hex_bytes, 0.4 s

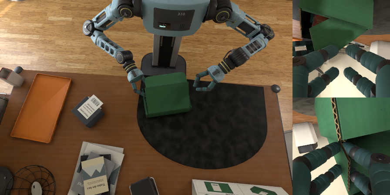R -22 872 340, 49 21 -85, 87 -16 46, 0, tips 19 -7 131, 19 7 131, -19 9 131, -19 -5 130. L 236 828 355, -74 52 -42, 54 8 -84, 9, tips 19 14 130, 19 -11 130, -19 -11 130, -19 11 130. Base. Camera 980, -2 94 34, 100 2 0

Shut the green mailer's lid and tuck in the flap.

800800800800800800FFF8008008008008008008008008008008008005DB74D823854C7CB28DC2800800800800800800800800800800800800800800800
